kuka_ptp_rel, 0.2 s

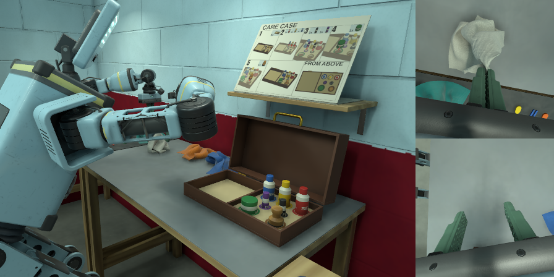R joints 135 58 -90 116 -62 78 -46, 438 -183 192, -6 43 -90, 97 24 5, 57. L joints 128 36 -81 76 -86 101 -50, 605 242 188, 2 -5 -100, -100 3 -2, 2. Torso joints 351. Base. Camera -225 -1090 477, 66 71 -25, 74 -68 3

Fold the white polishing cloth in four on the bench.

R: PTP_REL {A1 -2.48, A2 1.56, A3 1.04, A4 -0.69, A5 1.94, A6 -3.70, A7 -1.29}
L: PTP_REL {A1 2.21, A2 -1.13, A3 1.48, A4 0.51, A5 2.07, A6 2.42, A7 2.90}
L: GRIP(0.0)
